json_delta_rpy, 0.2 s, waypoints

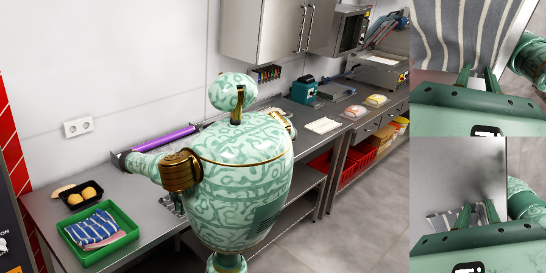R 327 -327 15, 1 0 -100, -100 -1 -1, 32. L 322 0 15, 1 0 -100, -100 -2 -1, 32. Base. Camera -669 768 1105, 64 -59 -48, -67 -75 3

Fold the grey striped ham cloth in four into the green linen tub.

{"right": {"position": {"x": -3.3, "y": -0.4, "z": -1.4}, "rotation": {"roll": -0.1, "pitch": 0.1, "yaw": 0.0}}, "left": {"position": {"x": -2.8, "y": 0.5, "z": -1.4}, "rotation": {"roll": -0.1, "pitch": 0.1, "yaw": 0.0}}}
